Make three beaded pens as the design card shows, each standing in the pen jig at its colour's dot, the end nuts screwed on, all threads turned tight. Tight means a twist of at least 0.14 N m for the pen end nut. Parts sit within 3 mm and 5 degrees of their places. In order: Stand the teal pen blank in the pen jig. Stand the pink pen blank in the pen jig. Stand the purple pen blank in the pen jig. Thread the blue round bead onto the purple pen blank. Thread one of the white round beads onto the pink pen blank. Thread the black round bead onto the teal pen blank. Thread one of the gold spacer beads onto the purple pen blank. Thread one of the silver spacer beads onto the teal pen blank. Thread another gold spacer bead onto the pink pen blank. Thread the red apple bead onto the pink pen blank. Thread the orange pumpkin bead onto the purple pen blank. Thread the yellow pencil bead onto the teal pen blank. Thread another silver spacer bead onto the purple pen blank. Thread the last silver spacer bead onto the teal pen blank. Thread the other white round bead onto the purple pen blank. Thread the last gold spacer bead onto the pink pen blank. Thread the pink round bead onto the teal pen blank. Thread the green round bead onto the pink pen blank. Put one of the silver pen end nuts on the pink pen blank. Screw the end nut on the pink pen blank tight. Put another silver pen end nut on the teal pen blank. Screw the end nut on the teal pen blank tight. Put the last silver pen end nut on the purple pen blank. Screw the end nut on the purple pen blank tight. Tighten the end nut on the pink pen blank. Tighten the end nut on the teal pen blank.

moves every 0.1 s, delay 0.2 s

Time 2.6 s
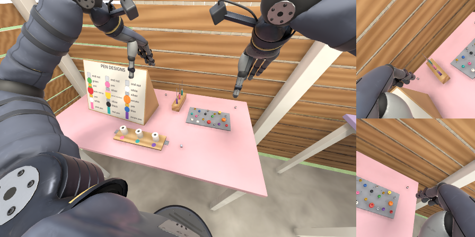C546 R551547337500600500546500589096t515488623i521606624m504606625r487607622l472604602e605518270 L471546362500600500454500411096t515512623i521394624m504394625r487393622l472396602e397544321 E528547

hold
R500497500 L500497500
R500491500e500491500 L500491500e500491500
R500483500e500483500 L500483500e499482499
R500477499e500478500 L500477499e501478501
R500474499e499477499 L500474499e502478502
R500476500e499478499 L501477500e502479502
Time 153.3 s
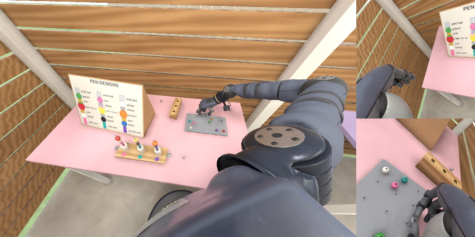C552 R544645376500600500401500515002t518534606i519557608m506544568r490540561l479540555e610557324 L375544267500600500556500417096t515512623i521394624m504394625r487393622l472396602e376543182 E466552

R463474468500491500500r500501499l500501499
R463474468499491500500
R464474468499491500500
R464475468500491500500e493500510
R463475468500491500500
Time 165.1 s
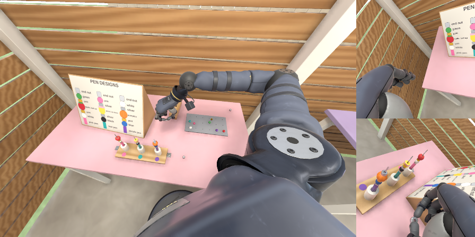C552 R486614341500600500402500478002t518534606i518557608m507544566r490541559l478541554e588561342 L375545267500600500556500417096t515512623i521394624m504394625r487393622l472396602e376543182 E466552

R455496470500486501500e448502515
R458499470500487500500e448503511
R462500472500488500500
R472501478500490501500
R482500485500493501500
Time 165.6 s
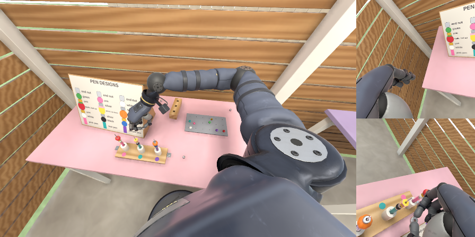C552 R460611325501600500413500451002t518534606i518557608m507544566r490541559l478541554e555565352 L375545267500600500556500417096t515512623i521394624m504394625r487393622l472396602e376543182 E466552

R492500493
R498500498
hold
hold
R501501499503500493500
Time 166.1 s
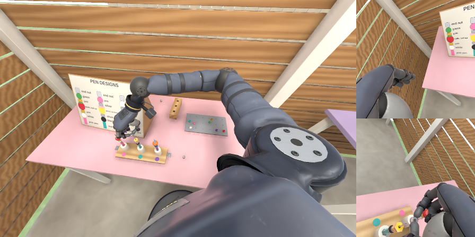C552 R453611320500600500417500444002t518534606i518557608m507544566r490541559l478541554e549566352 L375545267500600500556500417096t515512623i521394624m504394625r487393622l472396602e376543182 E466552

R503503499506500487500
R502503499505500491500
R502504499
R502504500500500499500
R502505501
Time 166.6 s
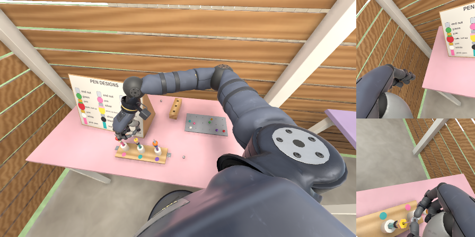C552 R454612320512599506418513444002t518534607i518557608m507544566r490541559l478541554e544563353 L375545267500600500556500417096t515512623i521394624m504394625r487393622l472396602e377543182 E466552

R501506500
R500507500
R500510500
R500513500
R500514500
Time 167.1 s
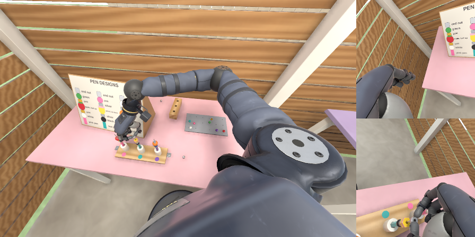C552 R455615320512599505418513444002t518534607i518557608m507544566r490541559l478541554e544565352 L375545267500600500556500417096t515512623i521394624m504394625r487393622l472396602e376543182 E466552

R500511500
R500506500
hold
hold
hold
